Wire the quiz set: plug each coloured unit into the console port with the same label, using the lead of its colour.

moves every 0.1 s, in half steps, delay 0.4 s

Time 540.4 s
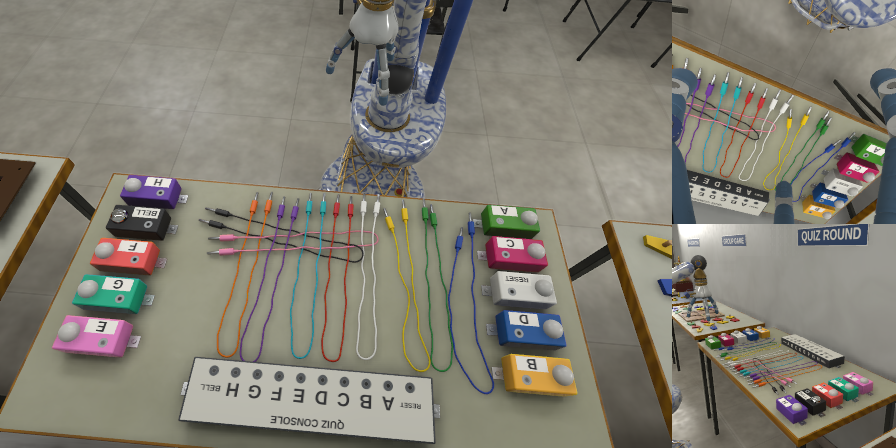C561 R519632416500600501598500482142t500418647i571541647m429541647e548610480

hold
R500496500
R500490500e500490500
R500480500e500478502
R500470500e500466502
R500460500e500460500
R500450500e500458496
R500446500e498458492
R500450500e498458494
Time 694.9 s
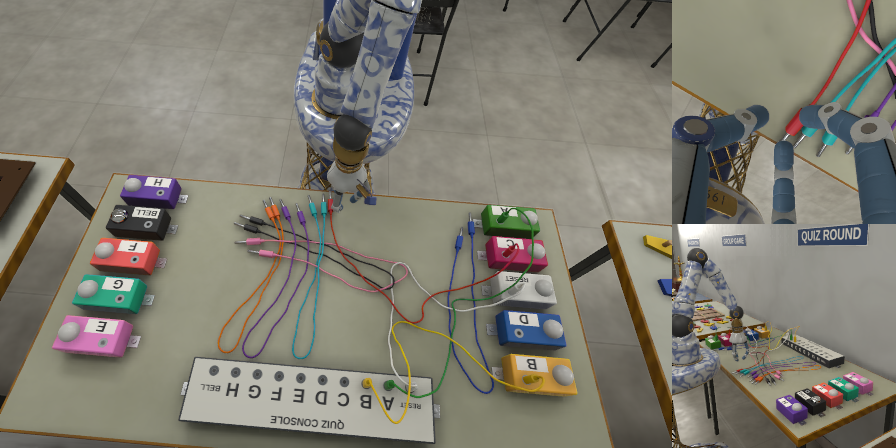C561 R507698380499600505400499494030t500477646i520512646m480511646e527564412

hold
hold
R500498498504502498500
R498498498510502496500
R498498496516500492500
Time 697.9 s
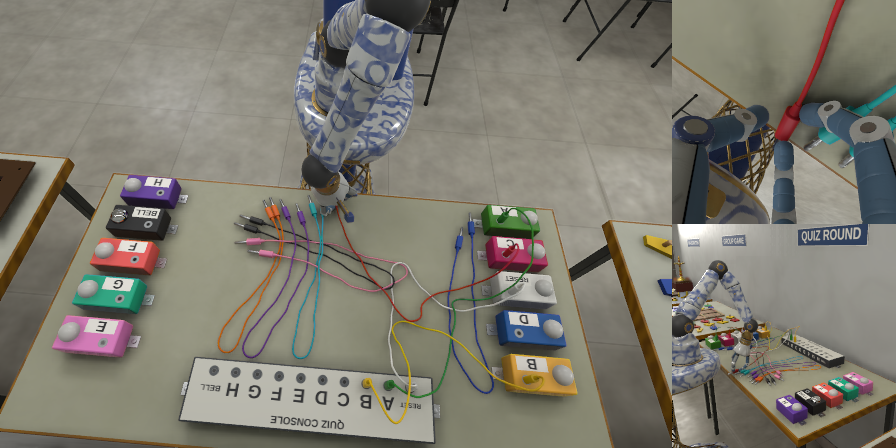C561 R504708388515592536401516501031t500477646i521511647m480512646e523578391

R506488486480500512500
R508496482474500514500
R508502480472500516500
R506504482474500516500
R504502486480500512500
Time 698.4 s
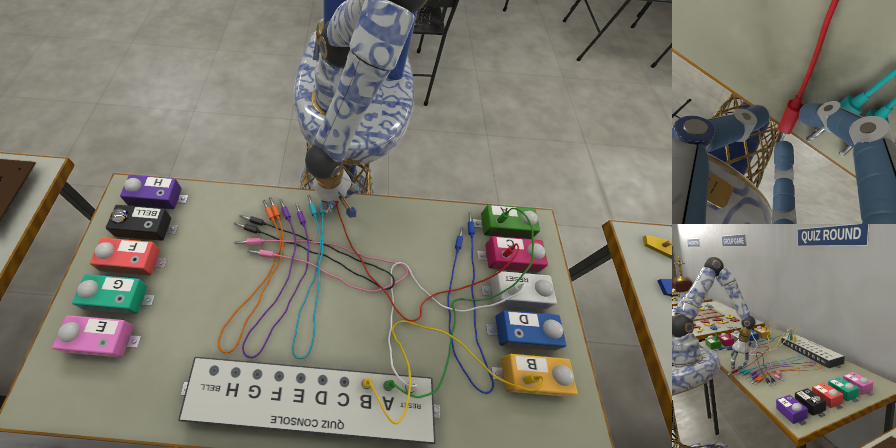C561 R504705388512595530401513500031t500477646i521511647m480512646e524574395

R502500492488500508500
R502500496
hold
R500500500
R500500500498500500500
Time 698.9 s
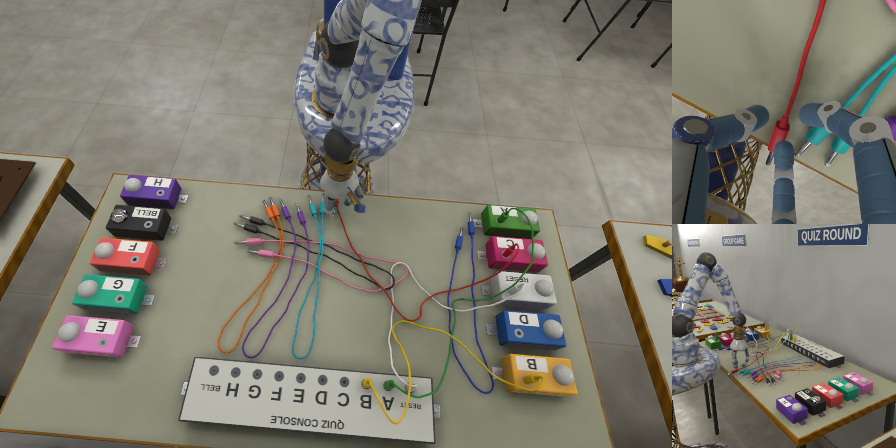C561 R505705382500600509400500498031t500477646i521511647m480512646e527569403

R500500500
hold
hold
R498500504500496500500
R496500510500492500500
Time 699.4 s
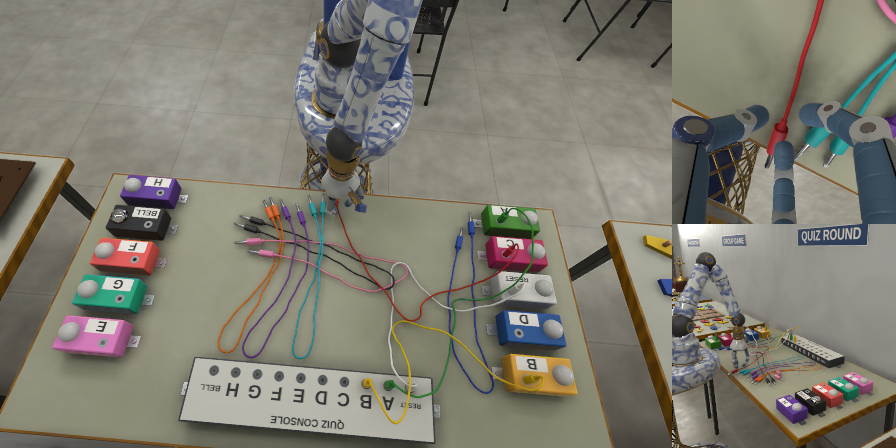C561 R506705382499600507400499498031t500477646i521511647m480512646e527568404

R492500520500488498500
R488502526500482498500
R486510530500478500500
R488516530500476500500
R490520524500482500500
R492520514500488500500t500502500i497499499m502499500
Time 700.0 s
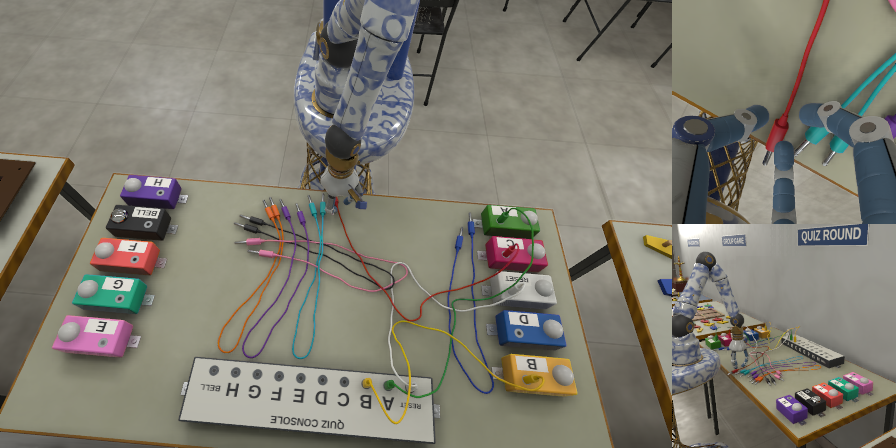C561 R505706384499600507400500493031t500477646i521511647m480512646e525568405

R496516508t500508500i492496499m506496500
R500510504t500511500i489494500m510494500
R500506502t500506500i495498500m505497500
Rt500505497i493496497m507496496
Rt500511493i486492491m514491490
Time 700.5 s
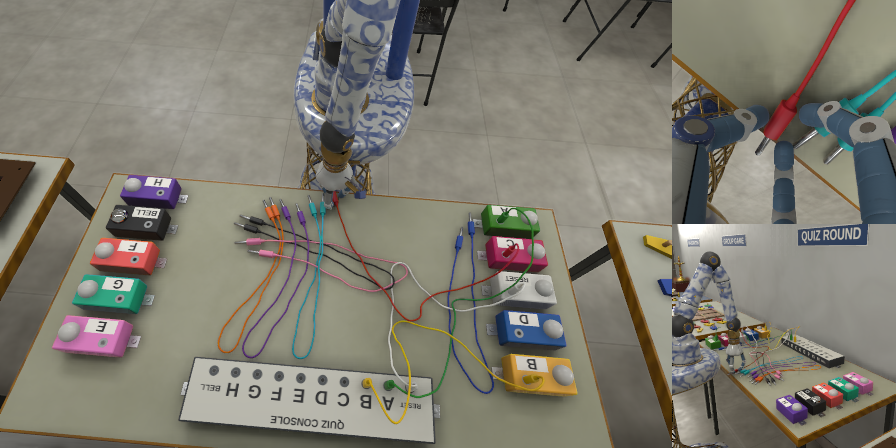C561 R502710391498600507403500476030t500477646i520511647m480512646e517568402

R500508502t500516490i481489487m519488486
Rm517489488
Rt500516492i482488489m517488489
Ri484488490m516488490
hold
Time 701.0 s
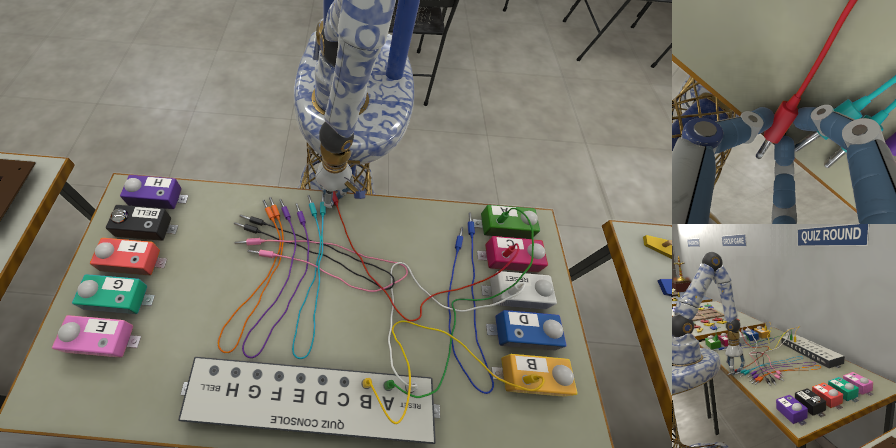C561 R502711391499600506403500475019t500482646i515508646m485509646e515568401

hold
R498494496
R498480492
R500456490t500517492i484488490m515487490
R502434488498500500500
R502418476492502502500
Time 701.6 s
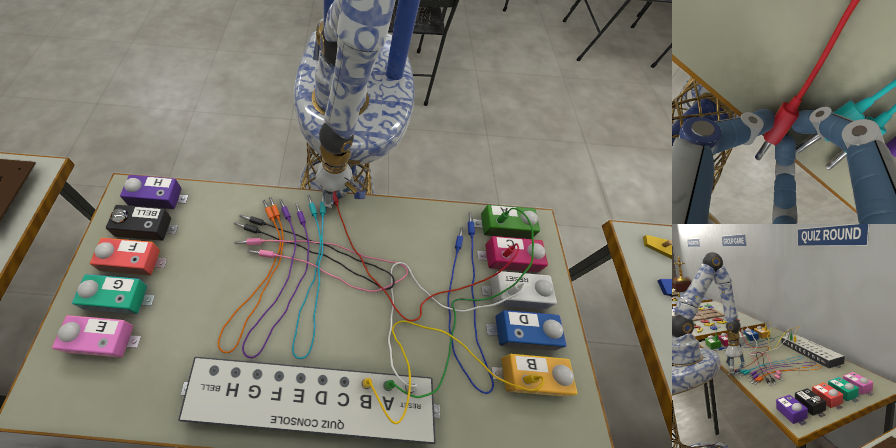C561 R502711391499600507403501475016t500483645i513508644m487509645e515569400

R501410462488506504500
R503412446482508504500i485487490
R503418434476510506500
R503426424472510508500e489480562
R505432418470510508500e495488546
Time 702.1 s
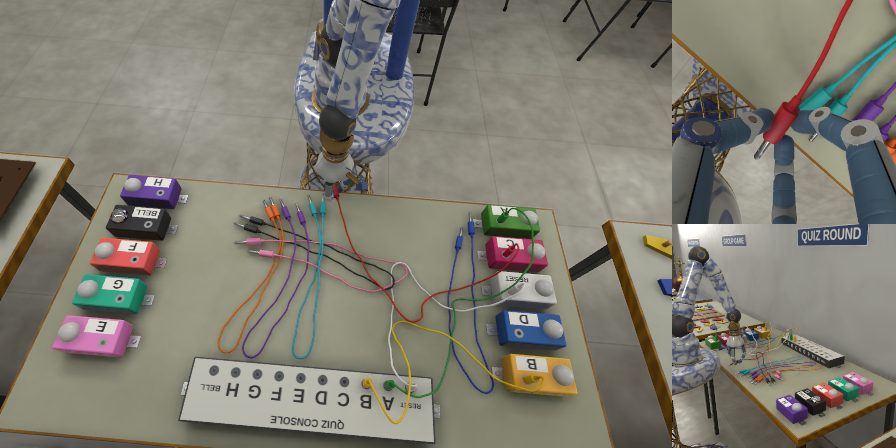C561 R502696386498600503403499476016t500482646i513508645m487508645e522561414

R505446414468510508500i485487490m514487490
R505462410464510510500
R505482406464508510500
R507494406464506508500
R503502406462504503500i486486490m514487491
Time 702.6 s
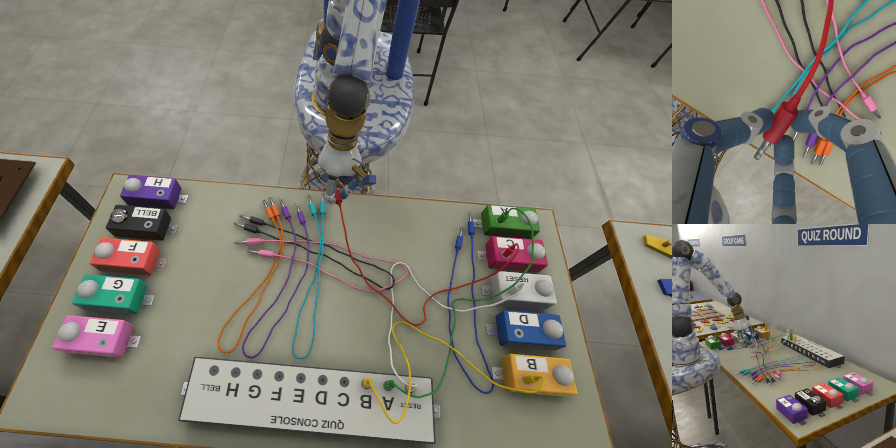C561 R502676367492598480402489486016t500482646i513507645m487508645e519555433

R501502406462500501500i482490489m518490489
R499502408462498499500
R499502408462496495500
R499502406462492491500
R501502404462490487500e443528427
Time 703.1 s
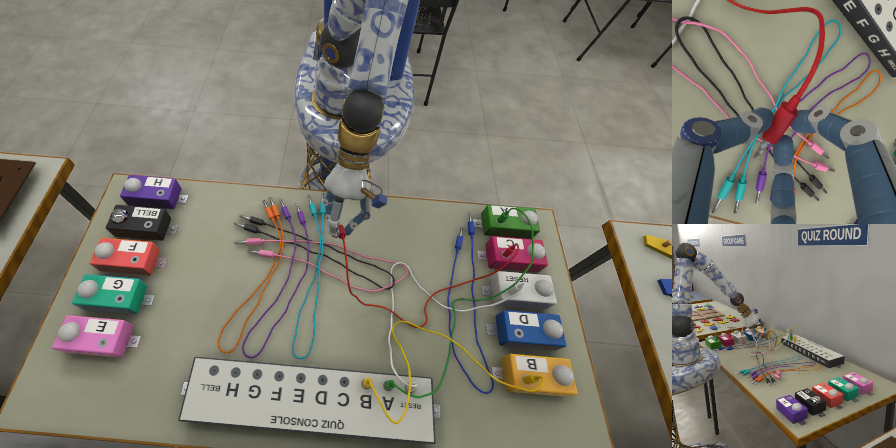C561 R504672341485586451402481497016t500482646i513507645m486507645e526557427

R505508400464490486500
R505516396464490484500
R501522394466492486500
R499522394468494486500
R501524398466494486500
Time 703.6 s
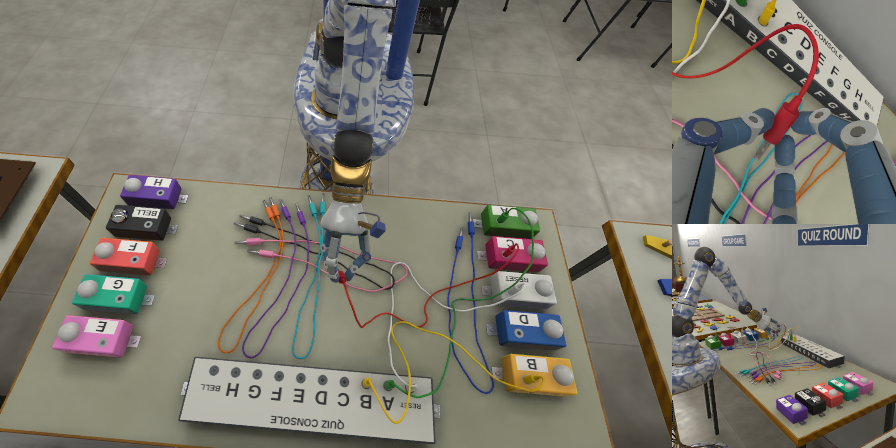C561 R504673316493566426401486497015t500483646i512508645m487508645e514562410

R501528404464496486500
R501530420464498488500
R501528438466500492500e495586442
R499526458470502494500
R500524470478502496500
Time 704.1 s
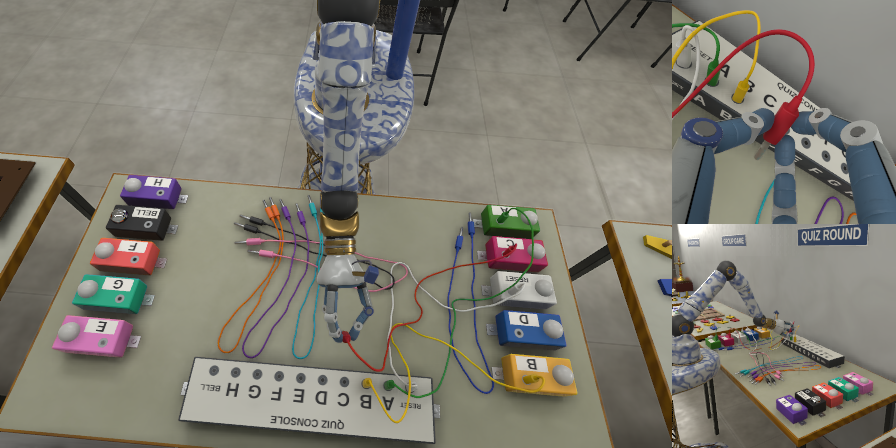C561 R506678288505542410400497494015t500483646i512508645m487508645e505579388

R498518480486502498500
R498510488
R500504496
hold
R500500500
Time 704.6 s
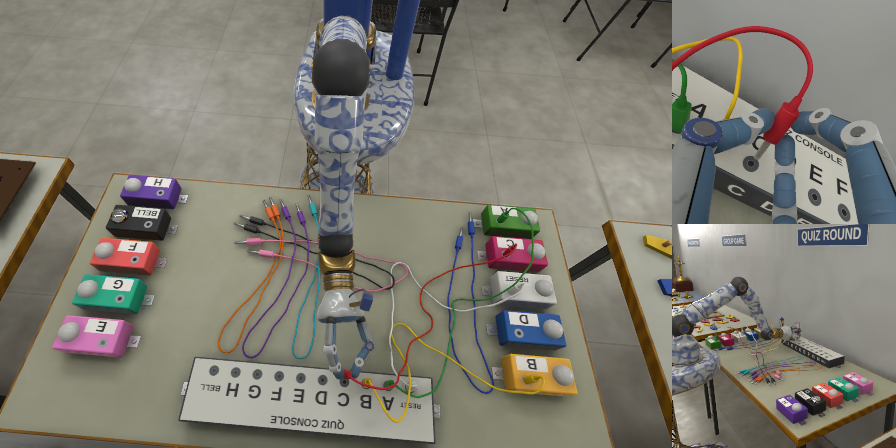C561 R506684274506519402400502494015t500483646i512508645m487508645e503599375

hold
hold
R500504500498500502500
R498510500
R498520498498500502500
R498526498498500504500
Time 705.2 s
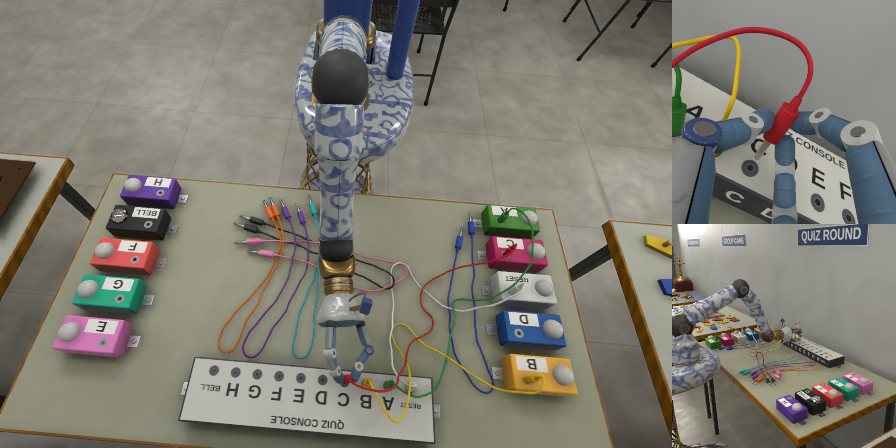C561 R506685273506517402400502494015t500483646i512508645m487508645e503602373

R500524500
R500518500
R500514500
R500514500
R500510500
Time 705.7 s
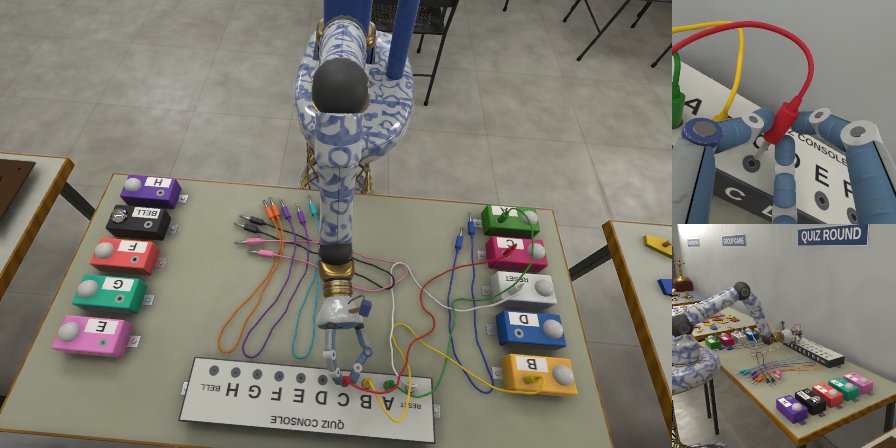C561 R506689272506516401400500494015t500483646i512508645m487508645e503605372

R500506500
hold
hold
hold
R500498504502500500500t500522487i477484482m524485482
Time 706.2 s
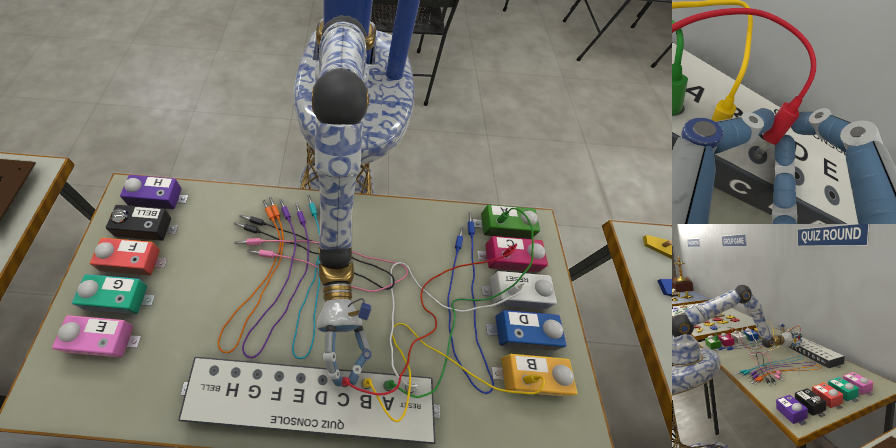C561 R506693272506516401400500494015t500483646i511509645m487508645e503609370

R500498506506500500500t500524486i475484481m526484481
R500498508514500500500i475483481
R500500508522500500500t500524486m523484482
R500502504528500502500m518484484
R500506502532500502500t500525485m514484486
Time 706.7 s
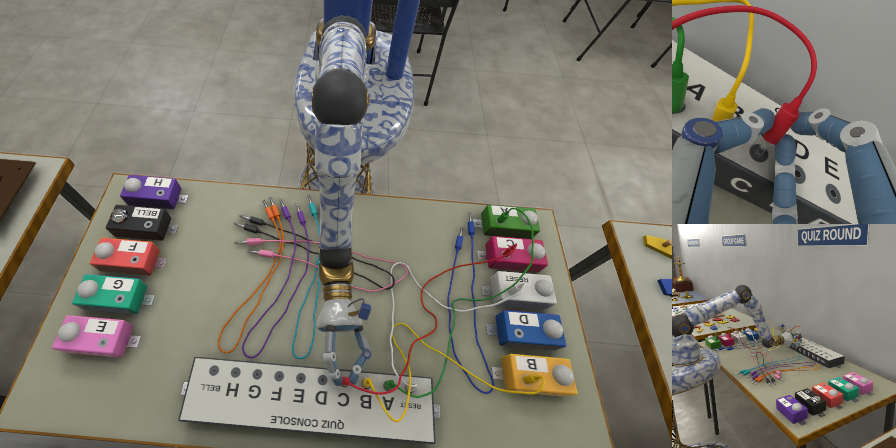C561 R506693273506517402400500494014t500483646i511508644m489508644e503609370

R500510502532500500500
R502512502526500500500i478482482m512483487
R502514502518500500500
hold
R500508504m510482488
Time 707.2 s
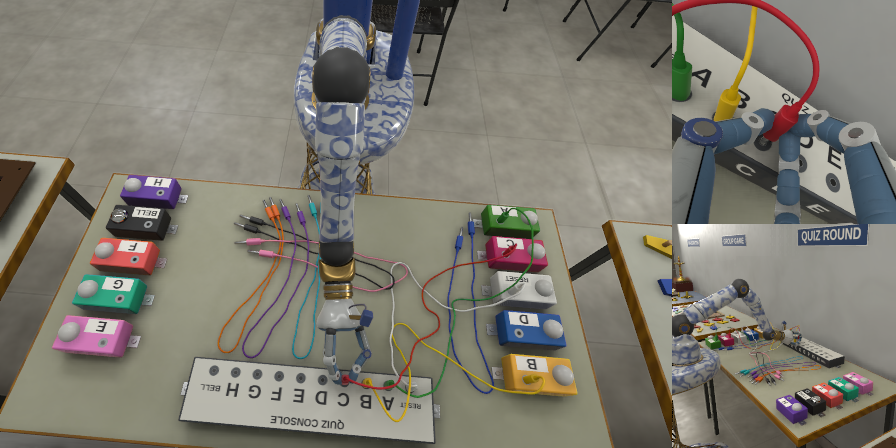C561 R506694273505537407400500494009t500483646i509508644m496508642e503601373

hold
hold
R500500500500500500500t501525485i479482482m509482489
hold
Rt501525485m508481489
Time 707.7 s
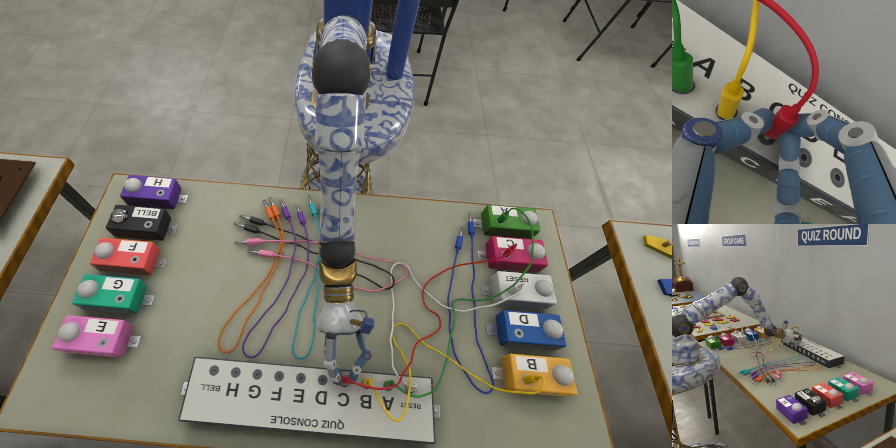C561 R506696273505545411400500495009t500483646i509507644m497508642e503599375

hold
R500500500500500500500
Rt501526484m507481489
hold
Rt501526484i480482482m506481490
Rt501525485i480484483m506483490
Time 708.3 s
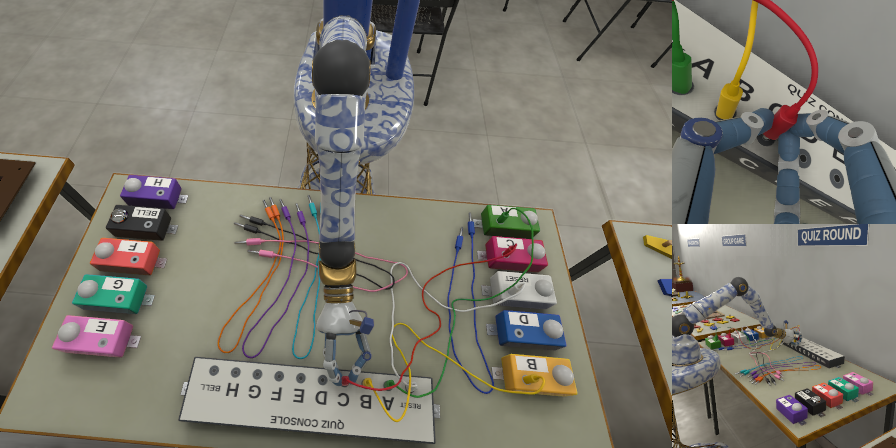C561 R506695273505545411400500495009t500483646i509507643m496507642e503599374

R502502502502500500500t501513494i490491493m504494496
R502506504504500500500t500499500i500500501m500500501
R502508506i501500500m499500500
Rt500498500i501500500m498501500
Rt500499500i501500499m497501500
R500502500502498500500t500497499i502501499m496502500
hold
Rt500499500m498501500
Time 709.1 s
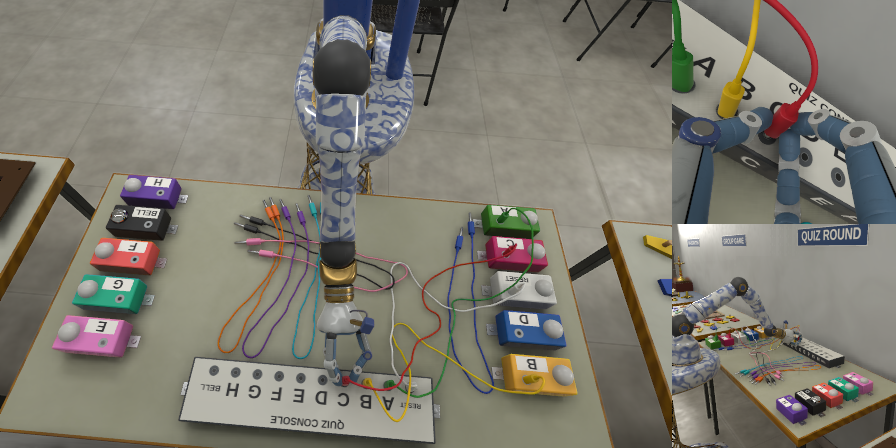C561 R506696274505546411400500495012t500480647i511508645m496508643e503599374

Rt500501500
hold
hold
R498496500
R498488500502500500500
R498480500508500500500i501500501m496501501
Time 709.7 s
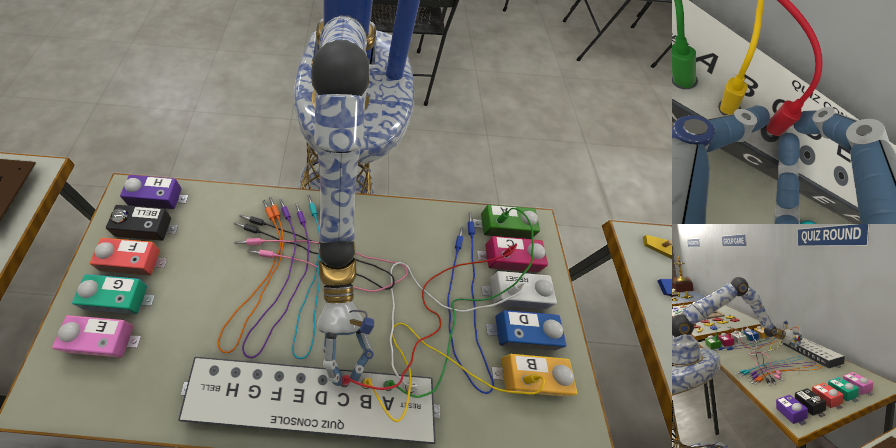C561 R506697274505547412400500494018t500478646i514510644m492510642e503599374

R500470498516500500500t500499500i502501501m494501502
R500460498524500502500
R500458498528500502500
R502466498526500500500t500499501i504501502m494500503
R502480496518500500500t500503501i500499502m498498503
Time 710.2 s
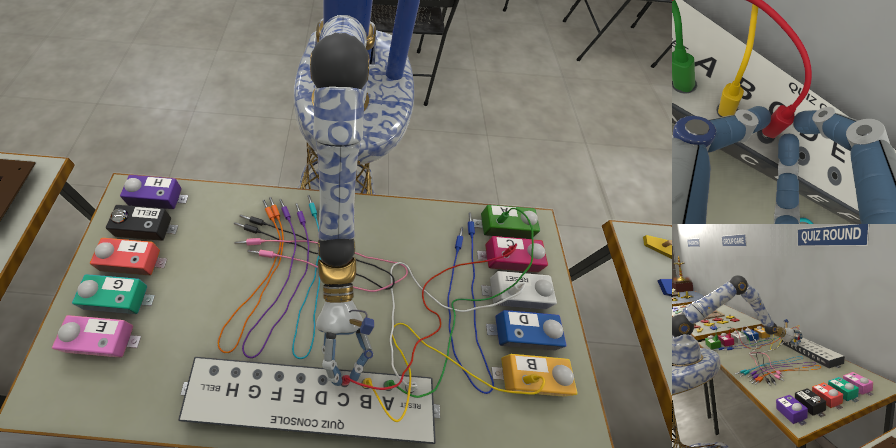C561 R506694274505550414400500494019t500479646i514510644m490510643e502597376

R506490494510500500500m500498502
R506500496t500505500i497498501m503498501
R504502496t500505500i496497500m505497500
R502504498t500505500i496497500m500499500
R502506498t500505500i496497500
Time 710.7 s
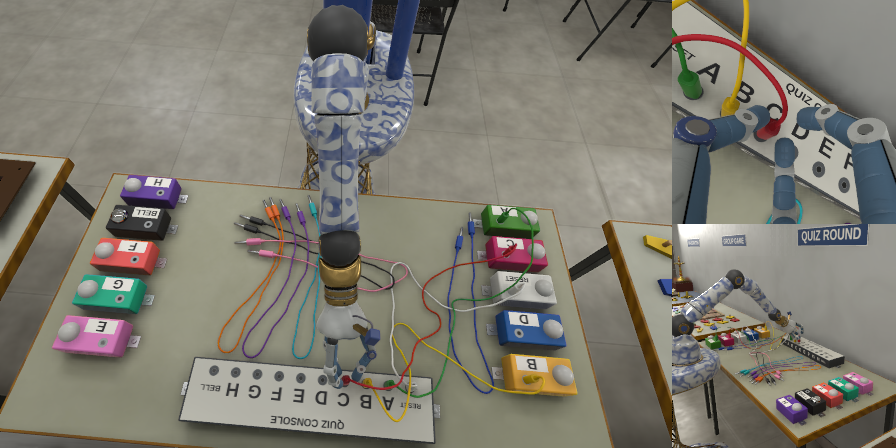C561 R506686273505566425400500494024t500479647i517511646m483510647e501589380

R502506498t500505500i496497500
R500506498t500505500i495497500
R500512500i495497500
R500522500t500500499i495497499
R500534500i495497499
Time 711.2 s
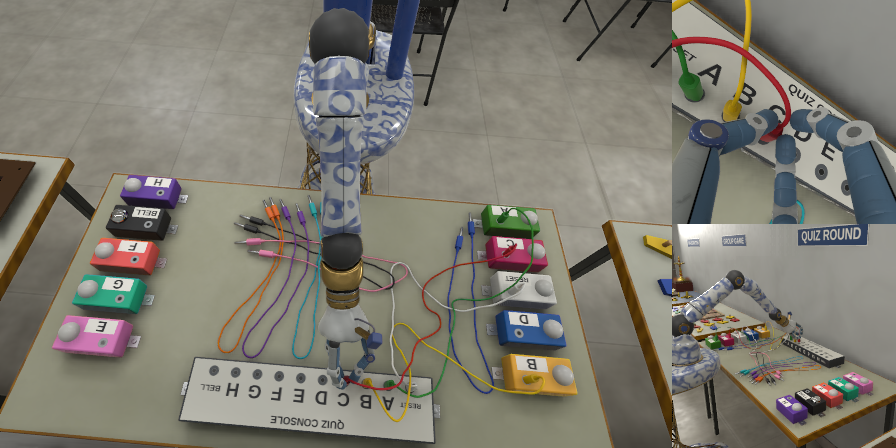C561 R507687272505567426400500494013t500486647i512507647m487510647e502590380

R500544498t500501499i498499499m497498501
R500542498t500509497i490495494m504493497
R502536500t500515494i482490488m511489493
R500528500t500519490i477487483m516485488
Rm515485489
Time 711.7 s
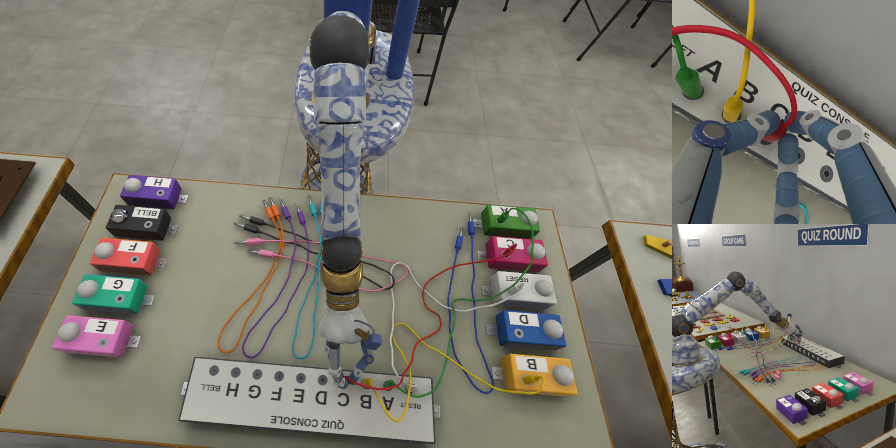C561 R507690272505566425400500494008t500488646i508504648m490510645e502592378

Rt500517491
Ri479486484
Rm515486490
R498522500t500513493i482488487m511487492
R496518502t500502497i495496494m502492497
R494512502t500490501i509504499m491498502
R494504504t500487501i513506500m488501503
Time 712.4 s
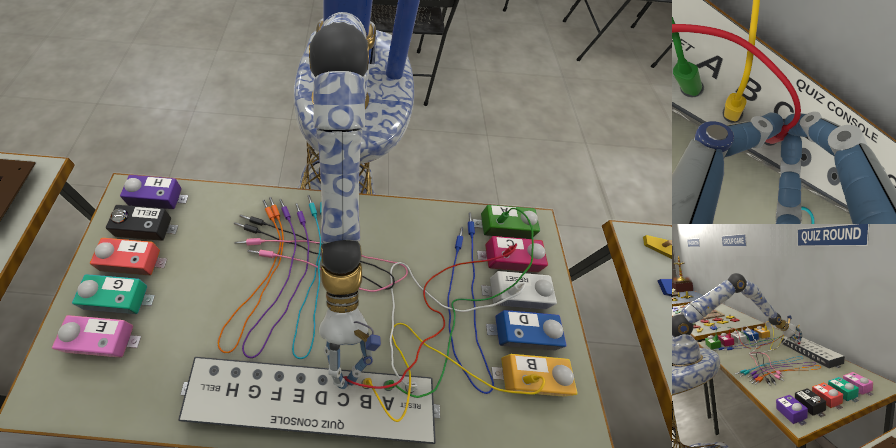C561 R507693272505565424400501494005t500491646i507505647m493512644e502594377

R496498506t500487502i514508501m487503504
R496494510t500489501i508505501m490502502
R496488520t500497500i503502500m496500500
R497484538t500501500m500499500
R505478560504502500500
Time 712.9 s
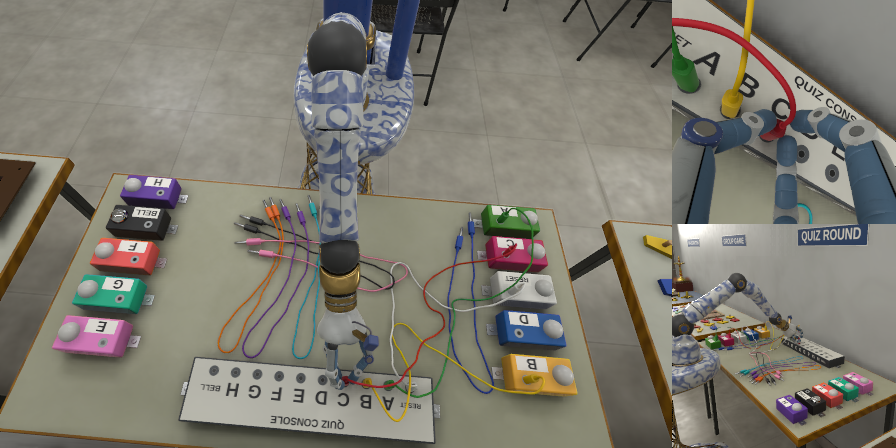C561 R506693273505566425400501494021t500481646i515509646m485511645e501594378

R517474580508502498500
R535474590514502494500
R555480593522504490500
R571486585528506486500
R581494575530506486500
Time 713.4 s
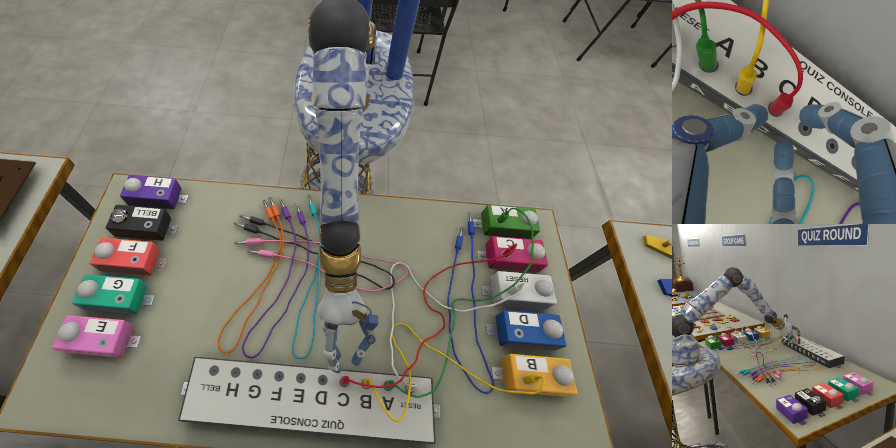C561 R506689283504568426400501495031t500476647i520512646m480512647e502587382

R585496569532504486500
R587498565532504488500
R589498563532506490500
R591500565534508492500e548492521
R589498563532508496500e550494519
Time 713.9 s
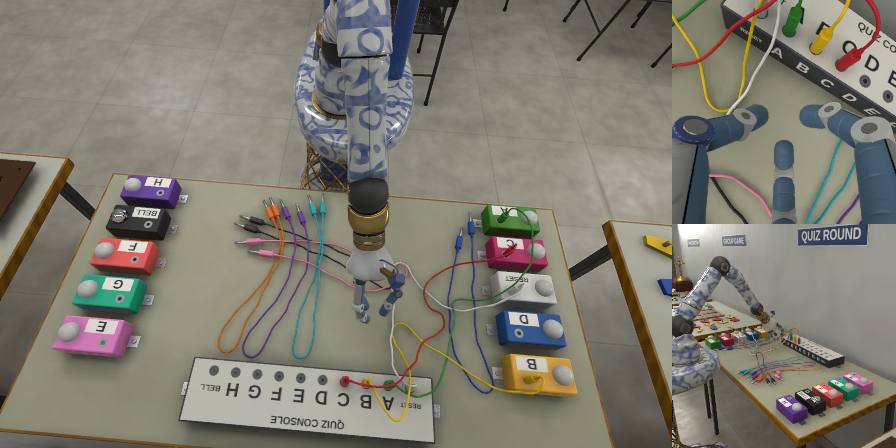C561 R523685306509581441401511500031t500477647i520512646m480511647e509573394

R587500563530510500500e556498519
R589502563530512502500
R591508565530512504500
R589518565528512506500
R585530563528514506500
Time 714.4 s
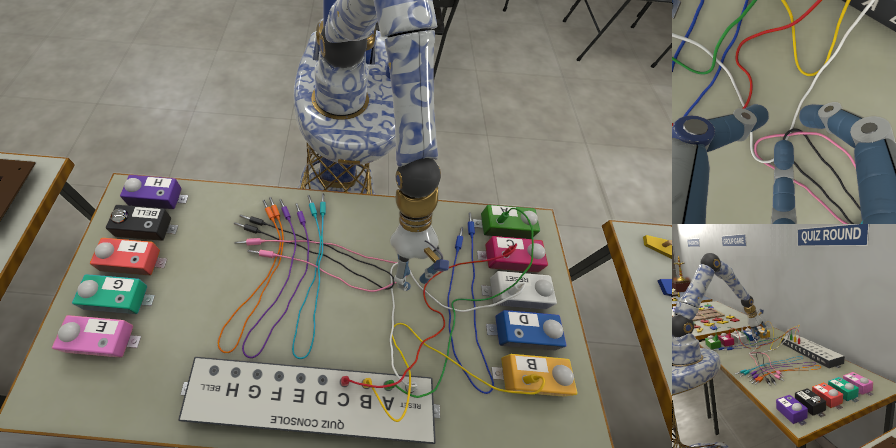C561 R545685323511593465402515511031t500477647i520512646m480511647e521569401

R583542561528514506500
R581550557526512502500
R571554551524510500500
R557552543520510498500
R540542529512506498500
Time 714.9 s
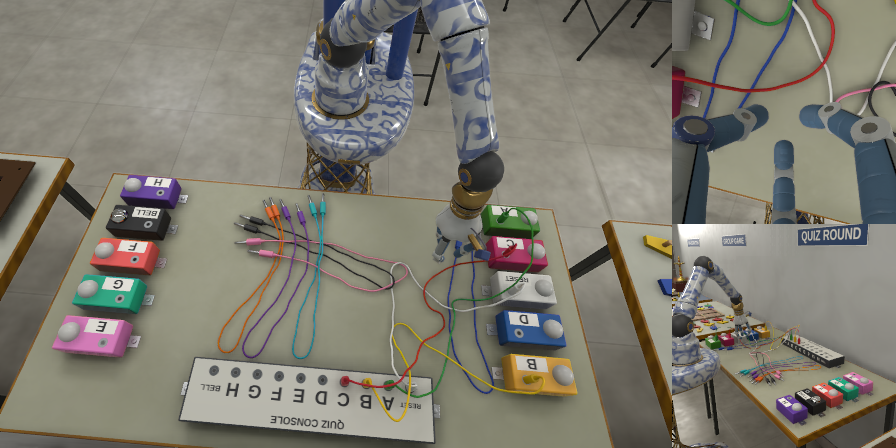C561 R568690341503599489404506526031t500477647i520512646m480511647e537573403

R520528514506502498500
R506514506
hold
R500500500
hold
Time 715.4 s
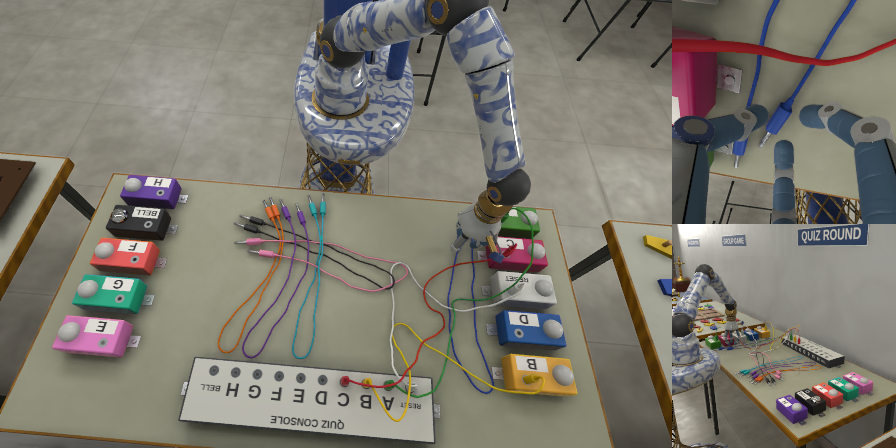C561 R583703352502600506406500534031t500477647i520512646m480511647e549584399

hold
R498502504
R498504510
R496512516
R496518522500498500500
R496524520
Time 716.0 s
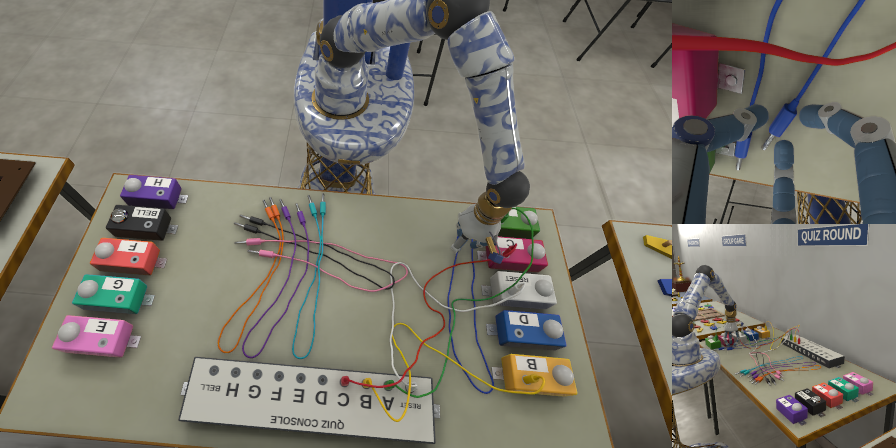C561 R584704353502600506406500534031t500477647i520512646m480511647e549585398

R498524512
R498520504
R500514500t500501500m501500500
R500508500t500506500i496497500m506497500
R500504500t500512500i491494500m510494500
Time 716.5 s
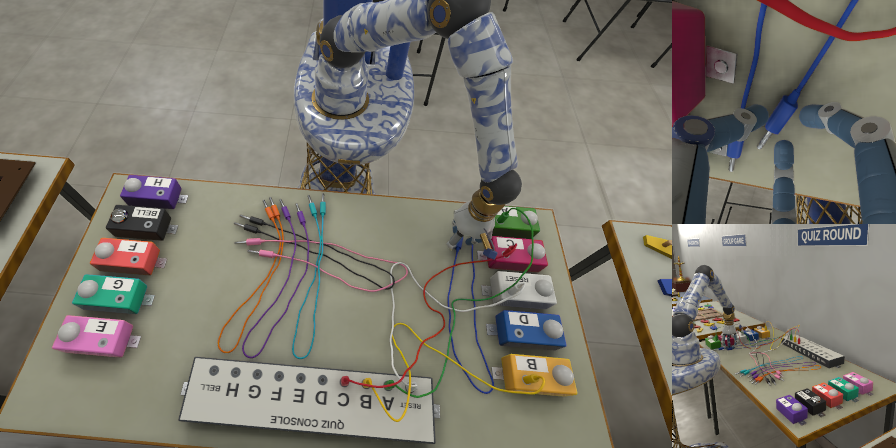C561 R583708357502600506406500533031t500477647i520512646m480511647e550585399

Rt500511500i491494501
R500502500t500501499i498499500m502499499
R500506500502500500500t500507495i492495495m510493493
Rt500514491i485491489m517489487
R500504502t500518490i481489487m520487486
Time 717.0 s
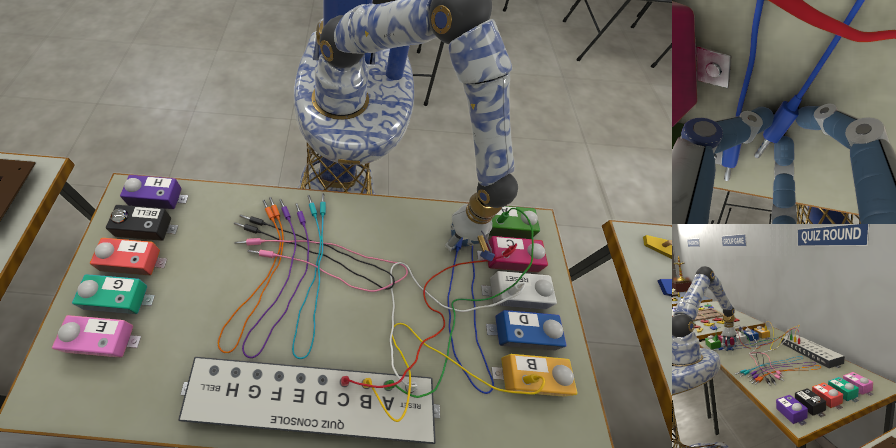C561 R583711357502600506406500533021t500482648i517510647m485509648e551587398

Ri483489489m518488488
Rm517487489
hold
hold
R500486500
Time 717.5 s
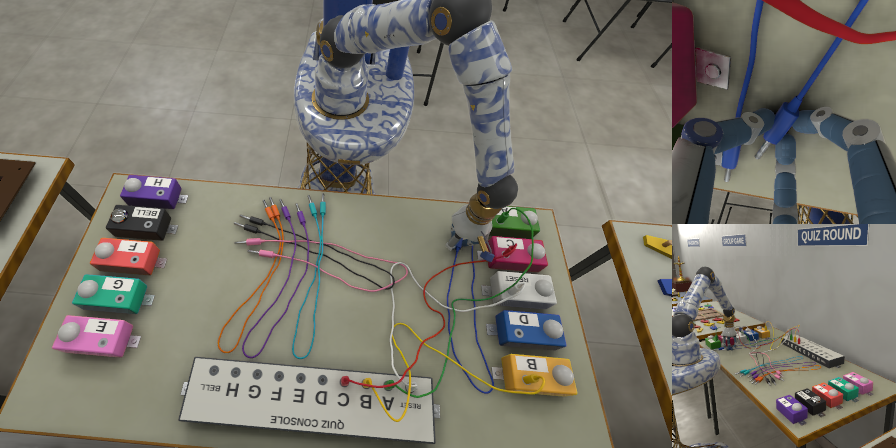C561 R583711357502600507406500533015t500483646i513509644m488509645e551587397

R500466500i485488491m516486489
R500436498
R500410494498498498500
R504396480492494496500
R508392466488488494500
R515398452484484492500i486487490m515485489
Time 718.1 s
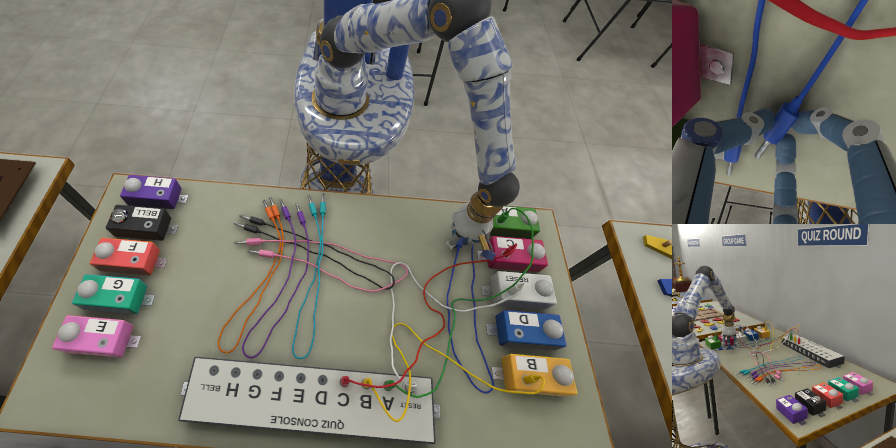C561 R583708357502600507406500533015t500483646i513509644m488509645e550585398

R517404442480482490500
R519408434476480488500
R519416430474480486500
R519432424472478486500
R521454422472478484500
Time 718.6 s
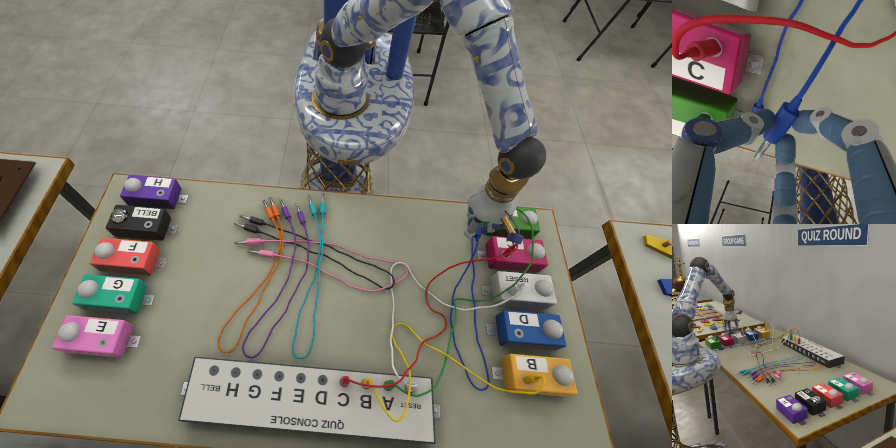C561 R585682350507600499404507525015t500483646i513508645m488508645e543573407

R523476418470480482500
R523492416468482482500
R523502416466482484500t500518491m514485489
R523504416464484486500
R521504418462488487500
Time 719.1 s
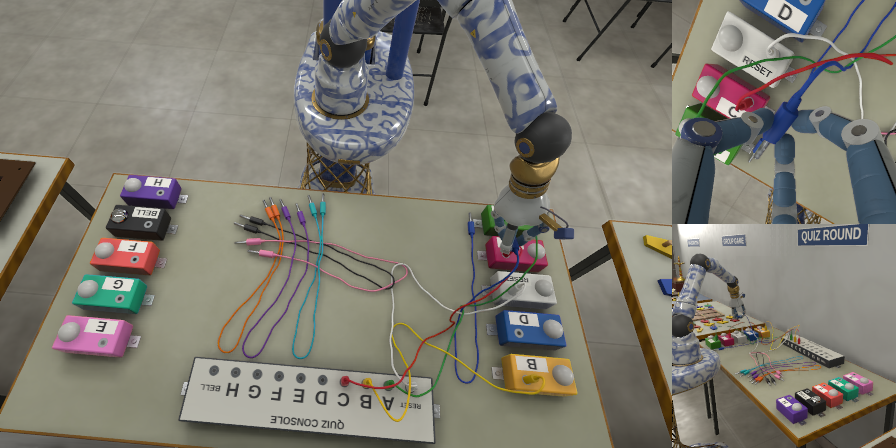C561 R591663331521595479403523503015t500483646i513508645m488508645e537570407

R521504424460490489500i487487491m514485490
R519504442458492493500
R513506460458494497500
R510514482458496497500
R506522494458496499500
